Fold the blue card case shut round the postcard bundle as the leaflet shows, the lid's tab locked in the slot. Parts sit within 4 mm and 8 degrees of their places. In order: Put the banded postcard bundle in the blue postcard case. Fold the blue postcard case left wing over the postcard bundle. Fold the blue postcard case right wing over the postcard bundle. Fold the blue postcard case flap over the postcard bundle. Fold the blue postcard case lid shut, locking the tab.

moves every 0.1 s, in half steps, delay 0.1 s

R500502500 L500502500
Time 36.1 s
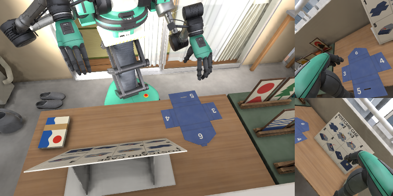C552 R443597366500600500543500410096t515488623i521606624m504606625r487607622l472604602e365597407 L552620380501600500457500590096t515512623i521394624m504394625r487393622l472396602e547636457

hold
R501504504502500498500
R505508509507498497500
R508512511509496497500
R512514516513494494500e493496505
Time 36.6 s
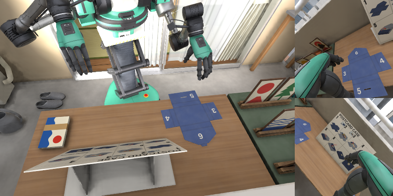C552 R444598367501600504544503410096t515488623i521606624m504606625r487607622l472604602e365597407 L552620380501600501457500590096t515512623i521394624m504394625r487393622l472396602e547636457

R515516522517494492500e491492507
R518516529520494491500e491494507
R521518536524492487500e493498507
R522518540530492486500e493498507
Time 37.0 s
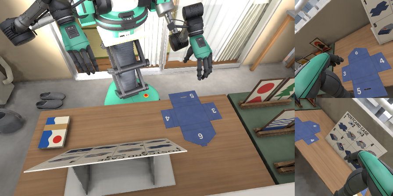C552 R448601374508598518549512414096t515488623i521606624m504606625r487607622l472604602e363596408 L552620380501600501457500590096t515512623i521394624m504394625r487393622l472396602e547636457

R524516544533492485500e493496507
R525512550537494481500e490492511
R526508554543494480500e488496510
R528498555548496479500e491490509
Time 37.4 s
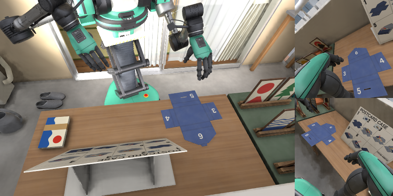C552 R454603385518588545556528422096t515488623i521606624m504606625r487607622l472604602e361595410 L552620380501600501457500590096t515512623i521394624m504394625r487393622l472396602e547636457

R528490557550500475500
R526480556554502474500
R525470552560504475500e486494514
R526460544565508473500e488486514
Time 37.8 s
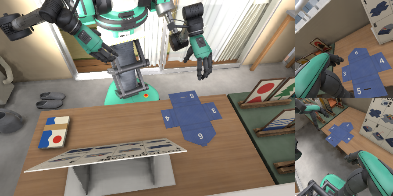C552 R460599397530564571562543434096t515488623i521606624m504606625r487607622l472604602e359594412 L552620380501600500457500590096t515512623i521394624m504394625r487393622l472396602e547636457

R525448534567514472500
R521440521571516472500
R517432507575520473500
R514426486579524473500
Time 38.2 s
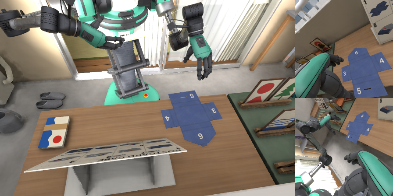C552 R465585404546515587567558454096t515488623i521606624m504606625r487607622l472604602e357591415 L552620380501600501457500590096t515512623i521394624m504394625r487393622l472396602e547635457

R511426465582526476500
R504428444584528476500
R497434425586532477500
R488446403588534479500
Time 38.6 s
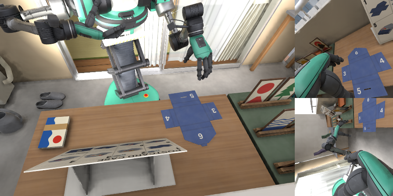C552 R468565392560450562573566482096t515488623i521606624m504606625r487607622l472604602e354586420 L552620380501600501457500590096t515512623i521394624m504394625r487393622l472396602e547635457

R478462388590536479500e489482517
R468478376590538479500
R457496366590538481500
R449516365590538481500
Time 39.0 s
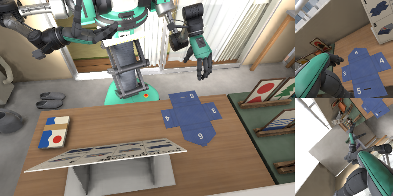C552 R461557363559419501581559504096t515488623i521606624m504606625r487607622l472604602e352583423 L552620380501600500457500590096t515512623i521394624m504394625r487393622l472396602e547636457

R446530373584542482500
R448542385577546487500
R452554404572544495500
R455570424571540500500
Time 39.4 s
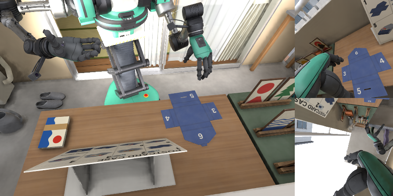C552 R449566336541431440588546508096t515488623i521606624m504606625r487607622l472604602e351580426 L552620380501600500457500590096t515512623i521394624m504394625r487393622l472396602e547636457

R458584445572534505500
R463596466572528505500e498484512
R462604482576522505500e498482516
R449612492587522501500e495482518
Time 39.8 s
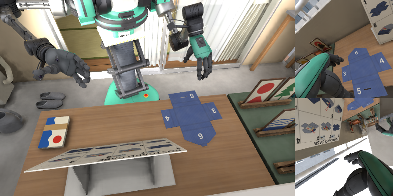C552 R442584327528467410589544512096t515488623i521606624m504606625r487607622l472604602e350578428 L552620380501600501457500590096t515512623i521394624m504394625r487393622l472396602e547636457

R425610499597530490500e495482521
R414600509600538483500
R414582521596542480500
R422568537592542479500
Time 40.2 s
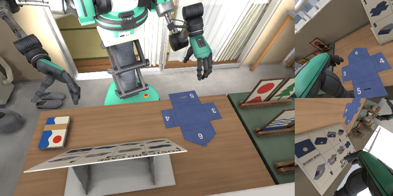C552 R425608327507533406596525516096t515488623i521606624m504606625r487607622l472604602e350573433 L552620380501600501457500590096t515512623i521394624m504394625r487393622l472396602e547636457

R432552548584542480500
R443538554576540481500
R455526556569536482500
R463514555563532485500
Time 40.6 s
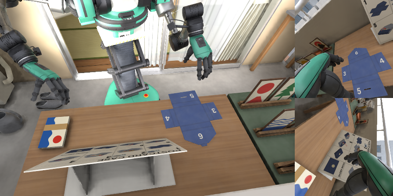C552 R411621339494581441600504496096t515488623i521606624m504606625r487607622l472604602e349568436 L552620380501600500457500590096t515512623i521394624m504394625r487393622l472396602e547636457

R472506552557530486500
R479500547548526487500
R484496542542522490500
R486494536535518493500
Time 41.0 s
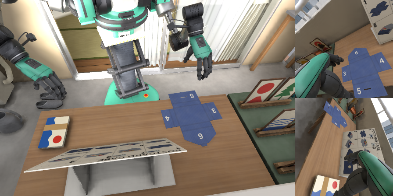C552 R406622351496598478597499477096t515488623i521606624m504606625r487607622l472604602e350565439 L552620380501600501457500590096t515512623i521394624m504394625r487393622l472396602e547636457

R490494529527514494500
R492494523521510495500
R496496516515506496500
R497498508509504497500
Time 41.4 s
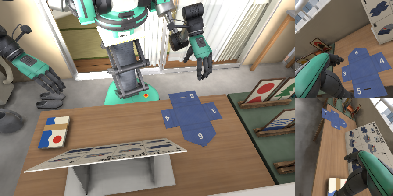C552 R404620358500600498595500467096t515488623i521606624m504606625r487607622l472604602e350563440 L552620380501600501457500590096t515512623i521394624m504394625r487393622l472396602e547636457

hold
hold
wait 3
R502504502
hold
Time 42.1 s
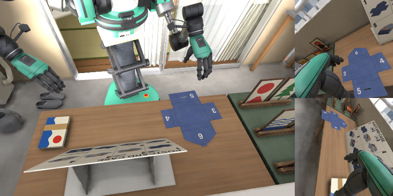C552 R404620358500600500594500466096t515488623i521606624m504606625r487607622l472604602e350563440 L552620380501600501457500590096t515512623i521394624m504394625r487393622l472396602e547636457

R500502500
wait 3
Rt500496499i500505498m500502499r500501500
Rt498488494i500514493m500509495r500506497l500502499
Rt501481489i500517489m500515490r500514492l499509494
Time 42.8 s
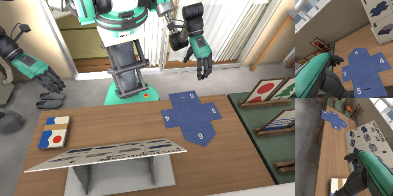C552 R404620358500600500594500466096t515487623i521606624m504607625r487607622l472604602e350563440 L552620380501600501457500590096t515512623i521394624m504394625r487393622l472396602e547636457

Rt502481486i500519485m500516488r500516489l499513490
Rt500487489i500513488m500516488r500517487l498518483
Rt500493493i500508492
Rt497497497m500506495r500507494
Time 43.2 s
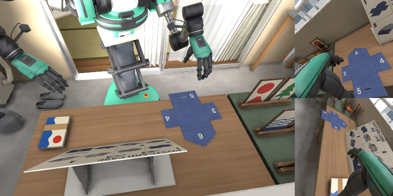C552 R404620358500600500594500466096t515466608i521628609m504626611r487626609l470620590e350563440 L552620380501600501457500590096t515512623i521394624m504394625r487393622l472396602e547636457

Rt500499498i500501499r500503497l499503496
R498504498t500503502i500496503m500496503r500496504l501496505
R496512483500494500500t501509507i500491508m500490509r500489509l502491510
R493524465500488500500t500512510i500488510m500489510r500488510l502495506
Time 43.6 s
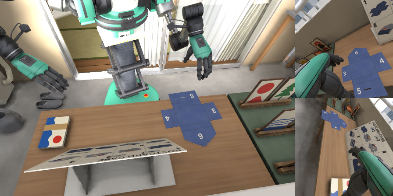C552 R404620358500600500594500466096t515464607i521629608m504629609r487630606l470623586e350563440 L552620380501600501457500590096t515512623i521394624m504394625r487393622l472396602e547636457

R490540446500484500500t500510508i500490508m500493506r500494504l501495505
R488552433502480500500t500506505i500494504m500495503r500496502
R486560429500476502500t500501500i500496501r500498501l500498502
R488568433500476502500t500494496i500499500
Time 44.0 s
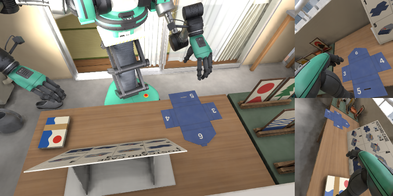C552 R402627348501600500597500477096t515476617i521617618m504619618r487619614l472615594e351575428 L552620380501600500457500590096t515512623i521394624m504394625r487393622l472396602e547636457

R489574442500476500500t500499499
R491580452500476500500t500503502i500502499
R493582465500476502500t500510505i500497502m500497501
R498580475500478502500t500501500i500501500m500499500
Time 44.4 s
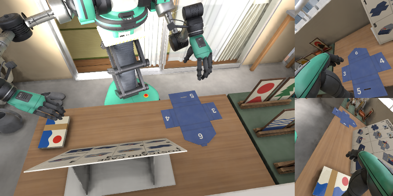C552 R399642335501600501600499495096t515475616i521616618m504617619r487617615l472614595e359598413 L552620380501600500457500590096t515512623i521394624m504394625r487393622l472396602e547636457

R500566486498482502500t500502500m500499500
R499548496498488502500t500497499i500502499m500501500
R498524500m500501500
R500510500500498500500
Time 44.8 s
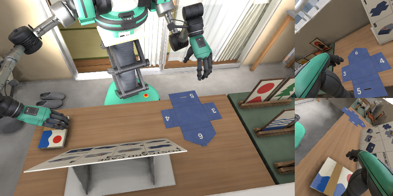C552 R399656331500600500600500508096t515479618i521616618m504616619r487617615l472614595e366607407 L552620380501600501457500590096t515512623i521394624m504394625r487393622l472396602e547636457

R500502500
hold
R501502496t500504502i500497502m500497502r500497502l500497503
R502506484500498500500i500498500m500499500r500496503l500496503
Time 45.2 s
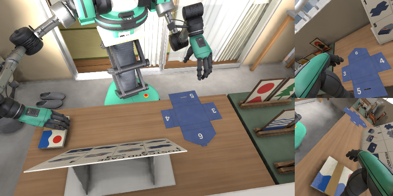C552 R399657331500600500600500509096t515477617i521616618m504616619r487617616l472614595e367607407 L552620380501600501457500590096t515512623i521394624m504394625r487393622l472396602e547636457

R504516474t500513505i500494503m500497501
R503534480t500502501i500498501m500499500
R501546492500498502500t500507502i500496502m500497501
R500542500t500515503i500492503m500495502
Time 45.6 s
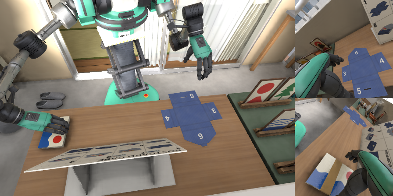C552 R399661327500600501599500510096t515486621i521612620m504614620r488613618l472610598e372610403 L552620380501600501457500590096t515512623i521394624m504394625r487393622l472396602e547636457

R500528502t500497499i500500501m500499501
R500514502t500499500i500502500m500501500r500497501l500497502
Rt501500500i500501500m500501500r500499501l500499501
Rt500494498i500501500m500500501r500500499
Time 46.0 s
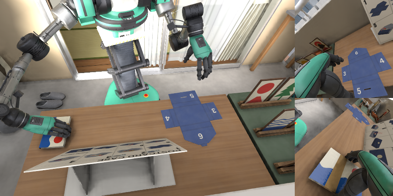C552 R399667327500600500599500511096t515487622i521611621m504612621r488612619l472609599e374612403 L552620380501600501457500590096t515512623i521394624m504394625r487393622l472396602e547636457

Rm500500501r500501499l500501499
Rt500497500i500498501m500499501r500496502l500495504
Rt500507503i500492503m500493503r500490503l500491506
Rt500511504i500487504m500488503r500489503l500491506
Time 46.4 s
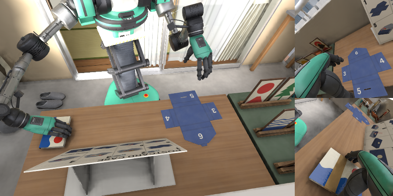C552 R399667327500600500599500511096t515484621i521610622m504612622r488610619l472607600e374612403 L552620380501600501457500590096t515512623i521394624m504394625r487393622l472396602e547636457

Rt500509503m500489503r500490501l501493504
Rt500503501i500504499m500490501r500494500l500498501
Rt500499499i500494501m500499500r500499500l500497502
Rt500510501i500489502m500498500r500498501
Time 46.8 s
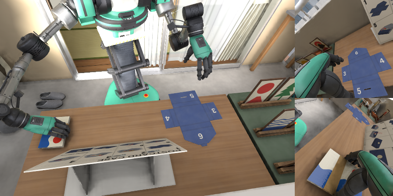C552 R399667327500600500599500511096t515489623i521603624m504602625r488601621l472598605e374612403 L552620380501600501457500590096t515512623i521394624m504394625r487393622l472396602e547636457

Rt500520503i500483503m500496501r500497501
Rt500523504m500494501r500496501
Rm500494500l500499500
Rt500522503m500494500
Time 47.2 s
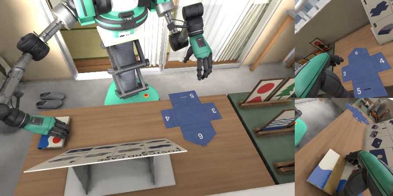C552 R399667327500600500599500511096t515489623i521600625m504600625r487600622l472596607e374612403 L552620380501600501457500590096t515512623i521394624m504394625r487393622l472396602e547636457

hold
Rt500521503m500495500
R500498500 L498502502
R504488503t500519503i499488502 L488502500500502500500
R509474505498504500500t500520503 L478504499500504500500e506496501
R522464515498520500500 L468504499500506500500e516494504
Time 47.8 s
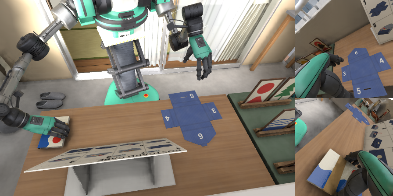C552 R400665327500600500599500511096t515489623i521600625m504600625r487600622l472595606e372611404 L550620380501600501458500591096t515512623i521394624m504394625r487393622l472396602e548636457

R539460526498536500500r500498500e434462547 L460504500500508500500e518492505
R553464536500546500500i500489502 L452508499500508500500e519490505
R563474542500550500500 L446510498500510502500e523488506
R566482542498550498500 L444514498500510502500e524488504
